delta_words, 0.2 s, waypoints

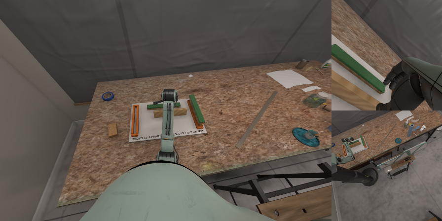R 51 637 597, 22 97 8, 0 -8 100, 48, tips 19 23 148, 27 90 150, 5 90 150, -16 91 145. Base. Head -8 50. Camera 1604, 0 77 64, 100 0 0

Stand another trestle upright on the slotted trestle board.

R left 15 down 10 near 1 tipnear 3 ccw 5 tipright 2 close 1t500500500i500499500m500500500r500501500 B500500501 E500499
